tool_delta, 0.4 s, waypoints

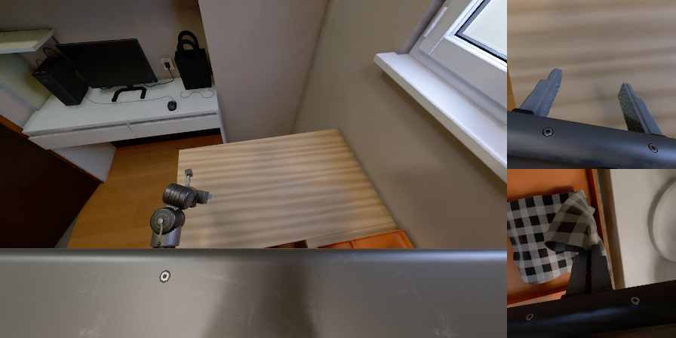R 572 704 -102, 30 94 -16, 21 -23 -95, 3. L -234 698 301, 3 91 42, 98 5 -17, 70. Base. Head 0 58. Camera 844, 0 85 53, 100 0 0

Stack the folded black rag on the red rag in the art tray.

R502444500496492504501 L500500500 B500500500
